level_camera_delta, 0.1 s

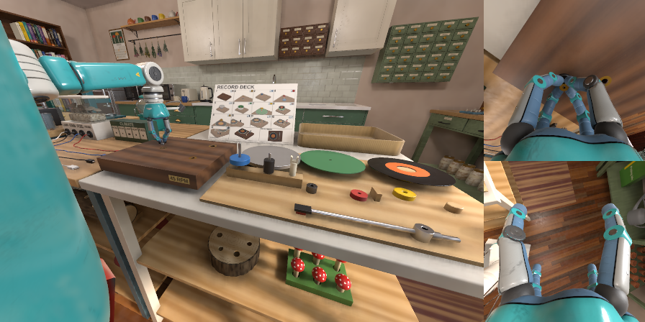R 530 12 -129, 43 87 24, 25 14 -96, 126, tips 0 -73 123, 72 0 123, 0 72 123, -72 0 123. L -301 160 589, 1 100 -1, 96 -1 -29, 7, tips 0 10 121, 11 0 121, 0 -10 121, -9 0 122. Base. Head 47 23. Camera 226, 0 39 92, 100 0 0

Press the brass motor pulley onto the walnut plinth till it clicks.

R500500503500500500500i500500500m500500500r500500500 L499509500499500500493t501472477i463500463m501539461r538500461 B500500500 E499500
